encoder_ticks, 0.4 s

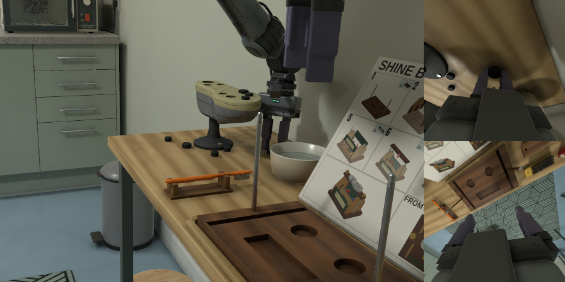R joints -20 6 -15 123 3 -101 13, 299 -179 291, 0 0 -100, 0 -100 0, 94. L joints 19 7 27 31 -6 -59 36, 393 379 22, -9 -15 -98, 85 -52 0, 28. Torso joints 744. Base. Camera 137 -757 367, 9 96 -28, 100 -8 4
1818,2118,1880,3442,2080,894,2198,94,2260,2132,2351,2400,1981,1373,2456,28,744,0,0,2048

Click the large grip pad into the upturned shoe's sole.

1818,2118,1880,3442,2080,894,2198,94,2157,2072,2373,2693,1955,1198,2478,0,744,0,0,2048
